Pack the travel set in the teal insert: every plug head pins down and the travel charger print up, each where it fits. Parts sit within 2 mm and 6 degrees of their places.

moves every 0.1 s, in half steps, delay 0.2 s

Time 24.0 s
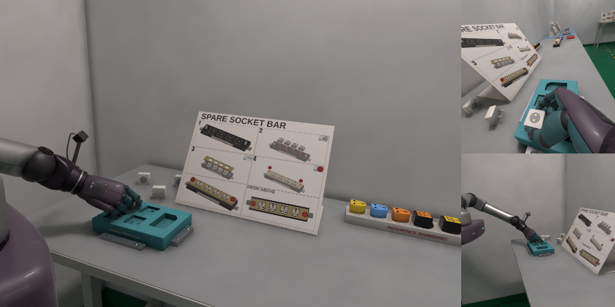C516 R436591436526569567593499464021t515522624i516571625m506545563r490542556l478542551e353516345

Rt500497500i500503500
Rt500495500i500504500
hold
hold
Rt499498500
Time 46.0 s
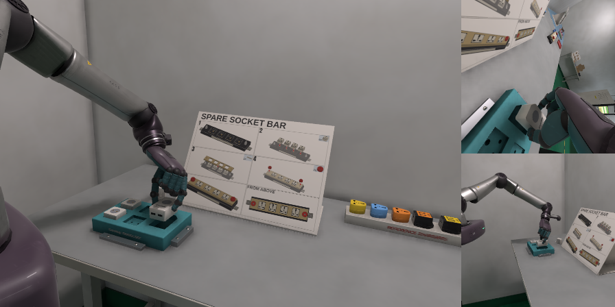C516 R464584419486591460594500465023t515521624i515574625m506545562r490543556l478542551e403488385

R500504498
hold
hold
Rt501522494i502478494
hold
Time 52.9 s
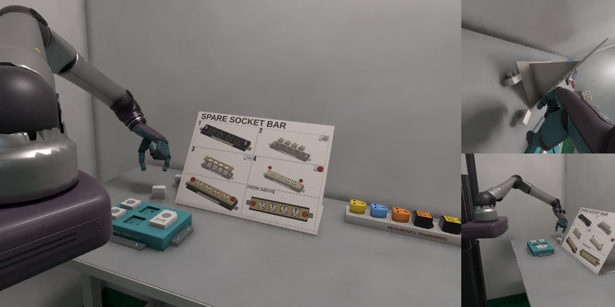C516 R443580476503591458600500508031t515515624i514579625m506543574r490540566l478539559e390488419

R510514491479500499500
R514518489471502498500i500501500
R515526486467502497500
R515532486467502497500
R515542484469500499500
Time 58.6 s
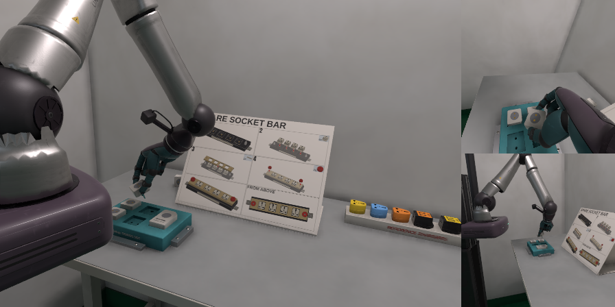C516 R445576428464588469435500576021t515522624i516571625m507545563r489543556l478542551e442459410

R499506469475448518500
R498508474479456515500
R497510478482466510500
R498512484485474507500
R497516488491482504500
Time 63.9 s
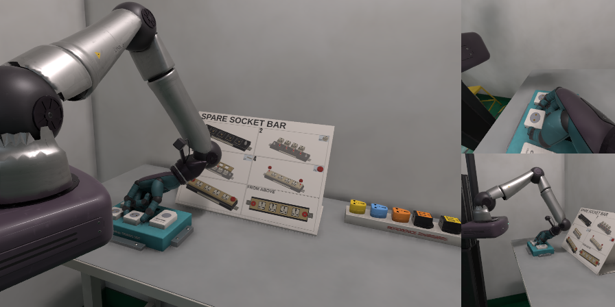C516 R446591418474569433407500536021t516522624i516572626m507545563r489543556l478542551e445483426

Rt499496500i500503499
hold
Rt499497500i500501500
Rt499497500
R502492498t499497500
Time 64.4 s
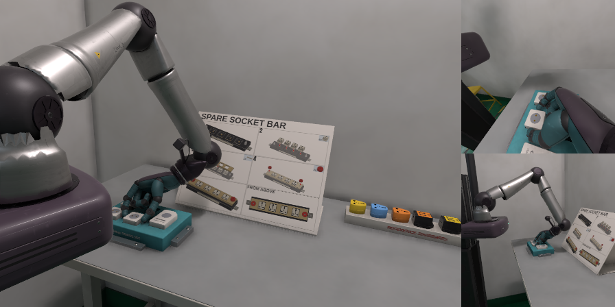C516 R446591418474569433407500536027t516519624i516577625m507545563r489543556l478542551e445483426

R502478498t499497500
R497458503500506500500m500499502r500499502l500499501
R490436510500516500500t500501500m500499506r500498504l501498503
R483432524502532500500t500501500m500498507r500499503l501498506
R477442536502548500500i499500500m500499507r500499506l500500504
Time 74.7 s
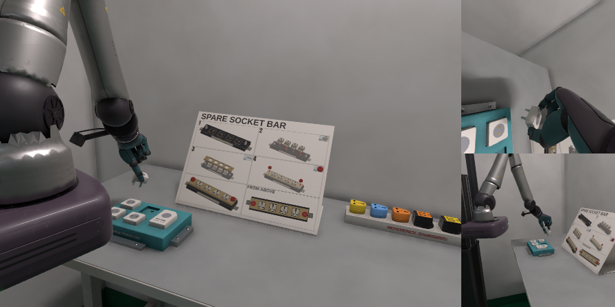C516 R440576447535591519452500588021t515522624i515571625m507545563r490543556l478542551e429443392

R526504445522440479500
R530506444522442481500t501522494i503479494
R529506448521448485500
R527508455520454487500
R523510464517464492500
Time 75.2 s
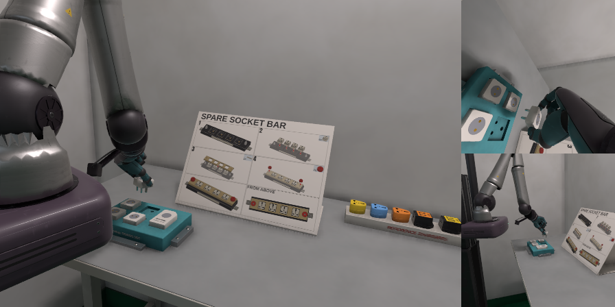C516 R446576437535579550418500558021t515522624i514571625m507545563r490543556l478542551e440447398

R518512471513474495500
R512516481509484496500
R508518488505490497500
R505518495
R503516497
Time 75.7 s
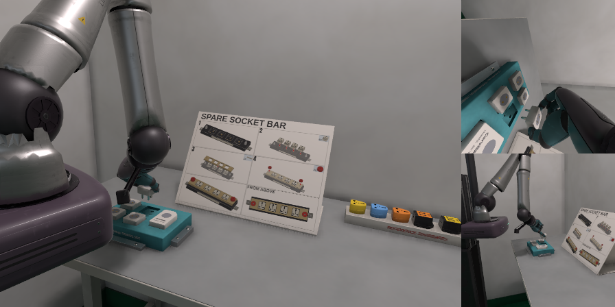C516 R450579431526571565407500537020t515522624i514571625m507545563r490543556l478542551e449455404

R502514498
R500510498
R500508498
R500506498
hold
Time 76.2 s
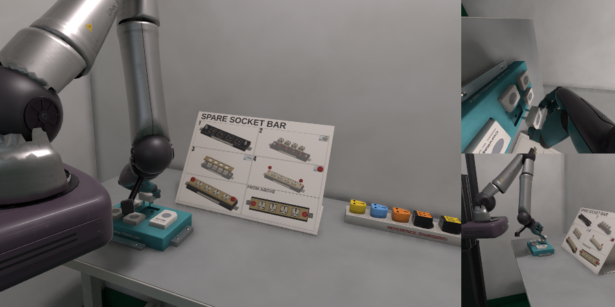C516 R450582431526571566407500536020t515522624i514571625m507545563r490543556l478542551e451459408

hold
hold
hold
R501502496496498501500
R501504494494498499500
R501508494494498499500
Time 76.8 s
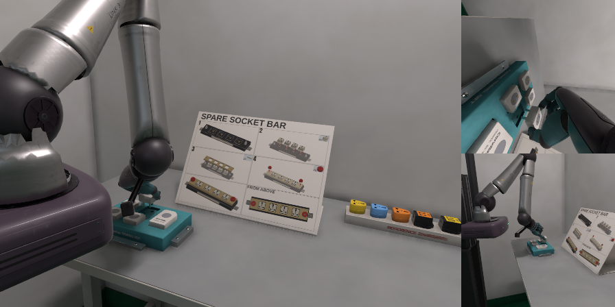C516 R450583431525571566407500536020t515522624i514571625m507545563r490543556l478542551e452459408

R499508496
R500510498
R500510498
R502510498
R502508498
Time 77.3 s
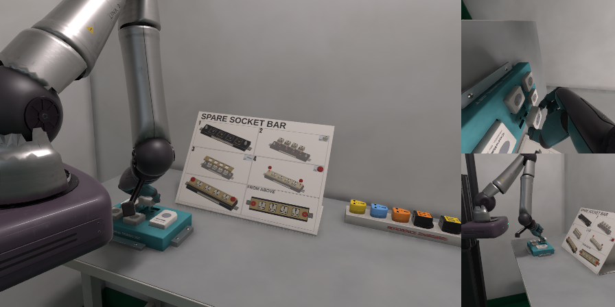C516 R450585430525573564406502535020t515522624i514571625m507545563r490543556l478542551e451460409

R502506498
R499506496
R499506496
R499506496
R500508498
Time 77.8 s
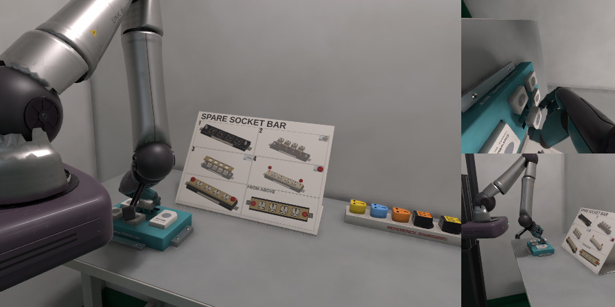C516 R450587430525573564406502535020t515522624i514571625m507545563r490543556l478542551e452463411

R500508498
R502508498
R502508498
R502510498e499514513
R500510498
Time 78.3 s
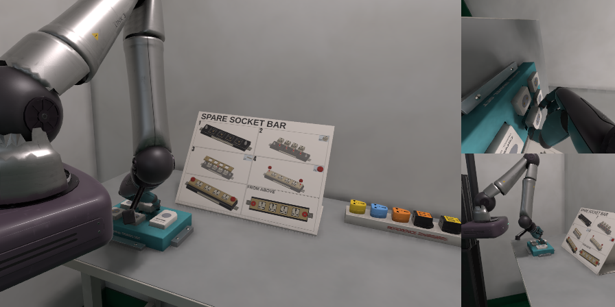C516 R450589430525573564406502535020t515522624i514571625m507545563r490543556l478542551e453465412

R500508498
hold
hold
R501500496
hold
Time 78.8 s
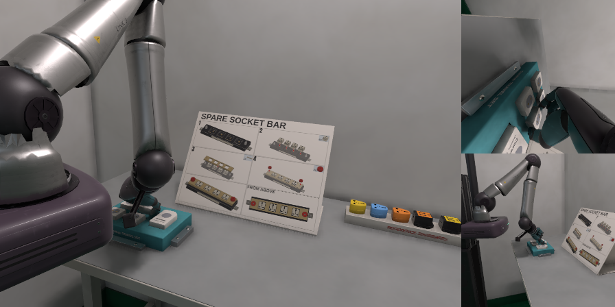C516 R450591430525573564406502535020t515522624i514571625m507545563r490543556l478542551e453467414

hold
hold
Rt500512498i502489498
Rt499500500i500499500
Rt500498500i500502500
Rt501496500i500504500
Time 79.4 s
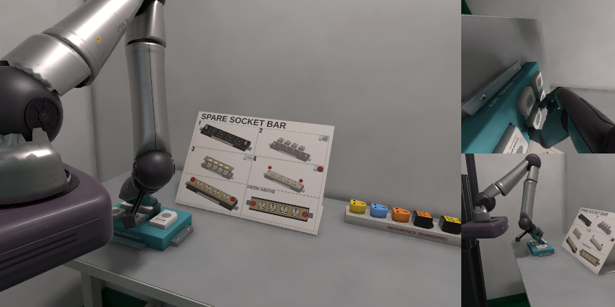C516 R450591430525573564406502535022t515521624i514572625m507545563r490543556l478542551e453467414

Ri500504500
Rt500497500
Ri500501500m500499505r500500503l501498502
Rm500498507r500499503l500499503
R500492498i501500500m500498507r500498507l501498506
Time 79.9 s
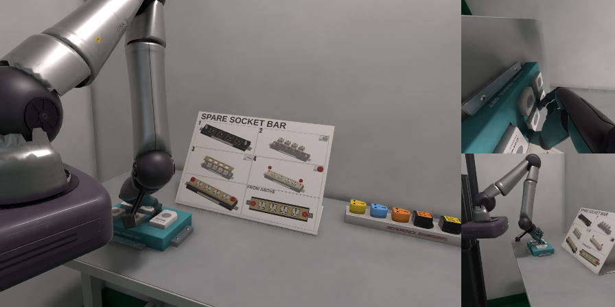C516 R450591430525573564406502535028t515517624i514577625m507544564r490543556l478541551e453467414

R500480498m500500506r500499504l500500504
R500460498l500500502
R501436496498500502500m500501503r500500502l500500502
R503412493495500503500
R506392490487500505500r500500502
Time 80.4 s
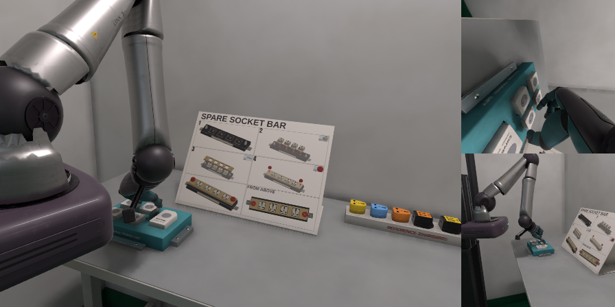C516 R450585430525573564406502535028t515517624i515577625m507543573r490541562l478540557e451460409

R509386488478500511500r500500502l500500501
R516390480467500516500
R525416474455500519500l501500501
R528450471449500520500r500499501
R529478473449502518500l501499501
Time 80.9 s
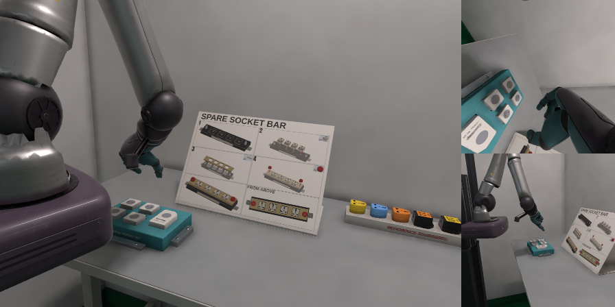C516 R452563427518585549406500534028t515517624i515577625m507544574r490541565l478540559e438437378

R526492478455502517500
R518498481466502512500
R513500485476500510500
R508500490485500506500
R505500495491500504500
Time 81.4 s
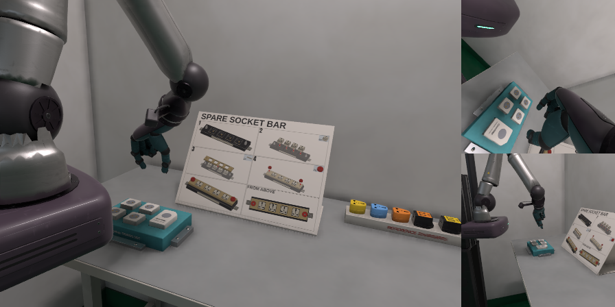C516 R457560421508598520406500535028t515517624i515577625m507544574r490540566l479539560e437437379

hold
hold
hold
hold
hold
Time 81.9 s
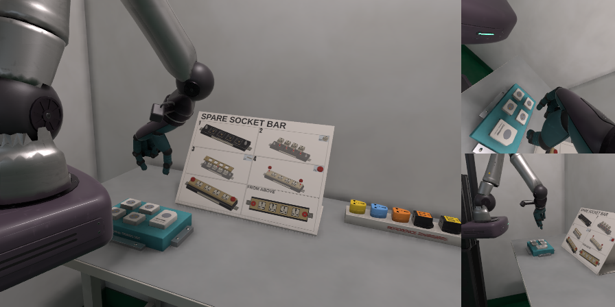C516 R457560421506599516406500535028t515517624i515577625m507544574r490540566l479539560e438438380

hold
hold
hold
hold
hold
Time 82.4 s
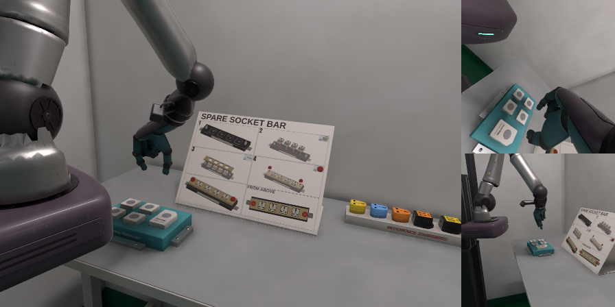C516 R457560421506599516406500535028t515517624i515577625m507544574r490540566l479539560e438438380

hold
hold
hold
hold
hold
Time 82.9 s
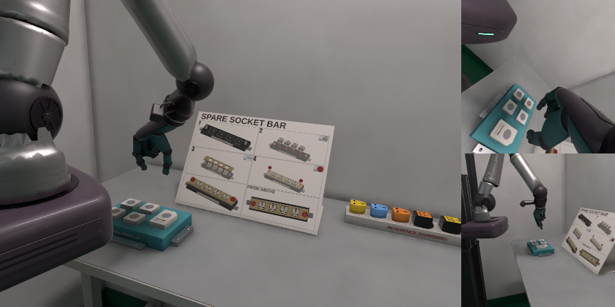C516 R457560421506599516406500535028t515517624i515577625m507544574r490540566l479539560e438438380

done
